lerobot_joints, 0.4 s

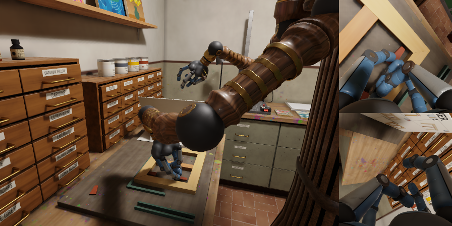R joints 87 64 -95 142 34 -91 64, 586 -392 1207, 59 -17 -79, 76 -22 61, 6, tips 0 34 122, 35 0 179, 0 60 179, -35 0 179. L joints 41 55 -102 90 77 -97 55, 499 127 914, -48 1 -88, -88 1 48, 0, tips 0 -33 117, 13 0 177, 0 5 156, -13 0 177. Torso joints 546. Base. Camera 331 886 1423, 26 -92 -29, -96 -28 2
{"right_j1.pos": 86.7, "right_j2.pos": 64.4, "right_j3.pos": -95.3, "right_j4.pos": 141.8, "right_j5.pos": 34.2, "right_j6.pos": -91.2, "right_j7.pos": 64.0, "right_grip.pos": 3, "right_thumb_x.pos": 0.0, "right_thumb_y.pos": 34.3, "right_thumb_z.pos": 121.6, "right_index_x.pos": 34.9, "right_index_y.pos": 0.1, "right_index_z.pos": 179.1, "right_middle_x.pos": 0.0, "right_middle_y.pos": 59.7, "right_middle_z.pos": 178.8, "right_ring_x.pos": -34.7, "right_ring_y.pos": 0.4, "right_ring_z.pos": 178.6, "left_j1.pos": 40.6, "left_j2.pos": 54.7, "left_j3.pos": -102.0, "left_j4.pos": 90.2, "left_j5.pos": 77.4, "left_j6.pos": -96.6, "left_j7.pos": 55.1, "left_grip.pos": 0, "left_thumb_x.pos": 0.0, "left_thumb_y.pos": -32.8, "left_thumb_z.pos": 117.0, "left_index_x.pos": 12.7, "left_index_y.pos": -0.1, "left_index_z.pos": 176.8, "left_middle_x.pos": 0.0, "left_middle_y.pos": 5.5, "left_middle_z.pos": 156.1, "left_ring_x.pos": -13.3, "left_ring_y.pos": -0.1, "left_ring_z.pos": 176.6, "t1.pos": 545.6, "forward.pos": 0.0, "left.pos": 0.0, "turn_left.pos": 0.0}

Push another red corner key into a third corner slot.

{"right_j1.pos": 86.7, "right_j2.pos": 64.4, "right_j3.pos": -95.3, "right_j4.pos": 141.8, "right_j5.pos": 34.2, "right_j6.pos": -91.2, "right_j7.pos": 64.0, "right_grip.pos": 3, "right_thumb_x.pos": 0.0, "right_thumb_y.pos": 34.2, "right_thumb_z.pos": 121.2, "right_index_x.pos": 35.2, "right_index_y.pos": -0.1, "right_index_z.pos": 178.3, "right_middle_x.pos": 0.0, "right_middle_y.pos": 59.7, "right_middle_z.pos": 179.0, "right_ring_x.pos": -35.3, "right_ring_y.pos": 1.0, "right_ring_z.pos": 178.5, "left_j1.pos": 40.7, "left_j2.pos": 54.5, "left_j3.pos": -102.2, "left_j4.pos": 89.9, "left_j5.pos": 77.0, "left_j6.pos": -96.1, "left_j7.pos": 54.7, "left_grip.pos": 0, "left_thumb_x.pos": 0.0, "left_thumb_y.pos": -34.0, "left_thumb_z.pos": 119.7, "left_index_x.pos": -3.3, "left_index_y.pos": -0.1, "left_index_z.pos": 166.9, "left_middle_x.pos": 0.0, "left_middle_y.pos": 14.7, "left_middle_z.pos": 149.0, "left_ring_x.pos": 2.8, "left_ring_y.pos": -0.1, "left_ring_z.pos": 166.7, "t1.pos": 545.7, "forward.pos": 0.2, "left.pos": 0.1, "turn_left.pos": 0.0}
